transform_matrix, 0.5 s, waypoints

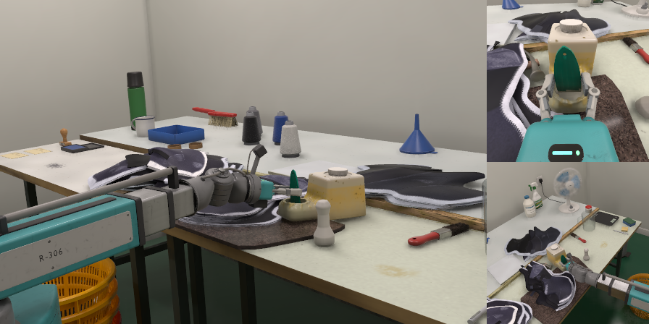R 572 569 79, 87 45 -20, 47 -88 8, 40. Camera 583 -890 483, -8 97 -22, 100 7 -6
matrix: 0.142 0.473 0.869 0.572 0.164 -0.877 0.451 0.569 0.976 0.079 -0.202 0.079; gripper: 0.040

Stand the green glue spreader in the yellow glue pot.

matrix: 0.143 0.473 0.869 0.572 0.165 -0.877 0.451 0.569 0.976 0.079 -0.204 0.074; gripper: 0.031
